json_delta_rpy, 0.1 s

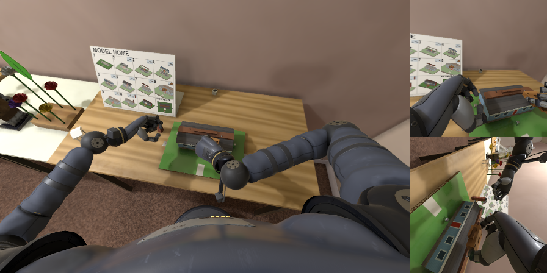R 392 -64 944, 67 -33 -67, 44 90 -1, 33, tips 15 14 124, 15 80 125, 6 45 63, -10 42 56, -22 42 51. L 470 122 952, -8 -75 -66, -95 25 -17, 10, tips 18 -29 106, 18 -65 108, 6 -44 74, -10 -40 66, -21 -39 59. Base. Camera 117 -8 1479, 51 -6 -86, -12 -99 0

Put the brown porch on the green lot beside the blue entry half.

{"right": {"position": {"x": -7.7, "y": 10.7, "z": -16.4}, "rotation": {"roll": 0.0, "pitch": 0.0, "yaw": 1.9}, "grip": 0.19}}
